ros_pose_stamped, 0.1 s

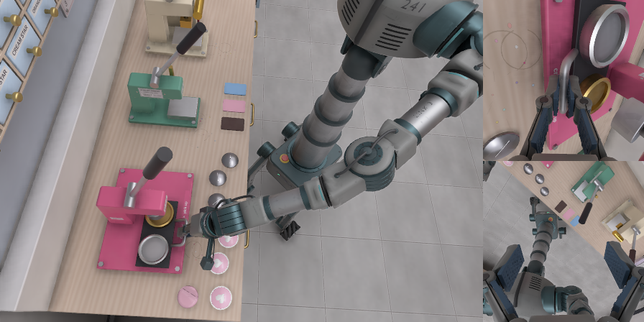R 483 -211 684, 0 0 -100, 0 -100 0, 96. L 707 8 52, 41 -41 -81, 57 -58 58, 9. Camera 772 212 941, -34 -26 -90, -73 68 8
right_pose: {position: {x: 0.4826, y: -0.2113, z: 0.6836}, orientation: {x: -1.000, y: 0.000, z: 0.001, w: 0.001}}
right_gripper: {position: 0.0960}
left_pose: {position: {x: 0.7066, y: 0.0085, z: 0.0515}, orientation: {x: 0.881, y: 0.361, z: 0.117, w: 0.281}}
left_gripper: {position: 0.0087}

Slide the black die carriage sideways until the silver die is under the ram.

right_pose: {position: {x: 0.4821, y: -0.2113, z: 0.6838}, orientation: {x: -1.000, y: 0.000, z: 0.000, w: 0.000}}
left_pose: {position: {x: 0.6860, y: -0.0124, z: 0.0531}, orientation: {x: 0.881, y: 0.359, z: 0.119, w: 0.285}}
left_gripper: {position: 0.0000}
